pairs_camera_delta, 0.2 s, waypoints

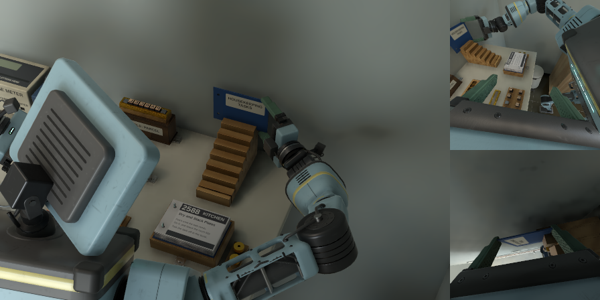R 100 -78 1680, -42 -65 63, -2 70 71, 104. L -363 25 1434, 82 52 26, -31 77 -56, 110. Base. Camera 1295, 0 -70 -71

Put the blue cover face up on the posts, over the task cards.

R: position x=-1 y=-15 z=-18 rotation rx=-0.7 ry=-0.1 rz=+0.1 grip=-8 | L: position x=+0 y=+0 z=+0
